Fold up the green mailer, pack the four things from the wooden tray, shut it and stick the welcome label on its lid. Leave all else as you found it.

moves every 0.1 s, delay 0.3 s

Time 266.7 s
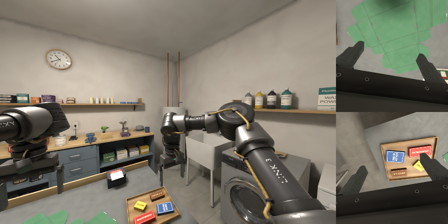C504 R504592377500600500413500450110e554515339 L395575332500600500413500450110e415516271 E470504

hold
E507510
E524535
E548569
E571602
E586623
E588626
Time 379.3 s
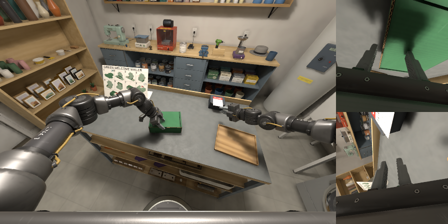C547 R595644391463551577522586454020e638572288 L491657364547588504499496600059e414577323 E500547

R513500506
hold
hold
hold
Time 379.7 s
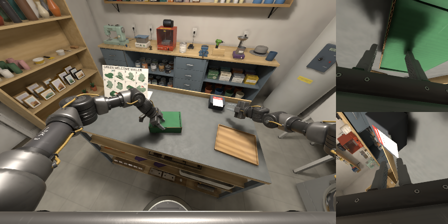C547 R610644398464547580486582445020e637577288 L491657364547588504499496600058e414577323 E500547

R496510509504500499500 L499489500
R491519517508500497500 L498477502500500501489
R487525521510499497500 L494471510501500500500
R489521521510500497500 L488476518502501500474
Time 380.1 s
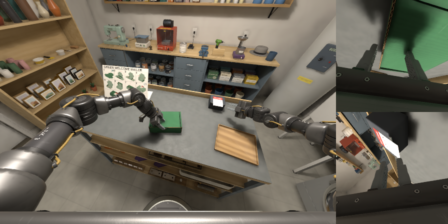C547 R611644398464547581484582445020e637577288 L492657364547588504499496600058e415577323 E500547

R491517518507500498500 L480482527503501500500
R491512517505500498500 L476485532504501500482
R493509516504500499500 L474488535504500500500
R493508515503500499490 L473489536505500500481
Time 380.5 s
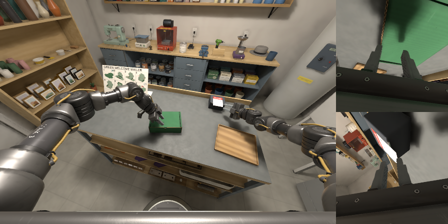C547 R607652405465539585487588454020e628587293 L489649367547588505499495600034e413572324 E500547

R496504510 L473489537505500500500
R498499504500500500480 L475489535505501500500
R501495500500501500500 L484492523
R501495499 L493495510
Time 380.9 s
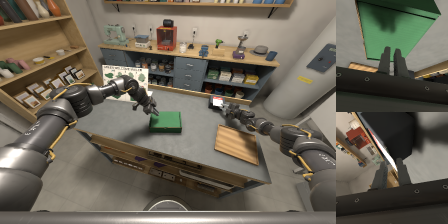C547 R605656411465535587488590459020e618595299 L480644380547588509500490599002e413567325 E500547

hold
R500503498
L500500500
hold
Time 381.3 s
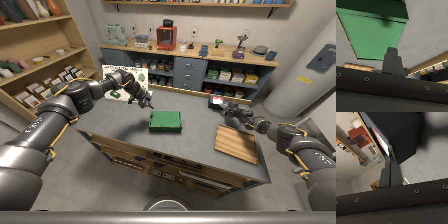C547 R604654413466533588488591461000e617595300 L474641389547587512501486599000e416564326 E500547

hold
hold
hold
R500493496
R499482494e521477495
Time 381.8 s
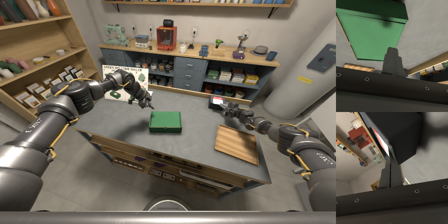C547 R604654413466533588488591461000e618595299 L473641389547587512501486599000e416564326 E500547

R498470491
R497464489
R492461488500499500500
R485462487
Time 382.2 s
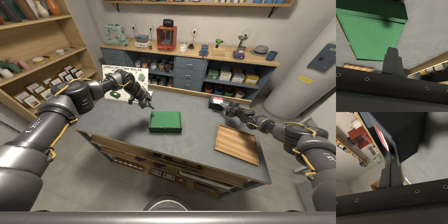C547 R604650411466534587488591460000e621592298 L473641389547587512501486599000e416564325 E500547

R469472484500497500500
R453484479500496500500
R440493476500495500500e503493499
R436496474500495500500e498497504
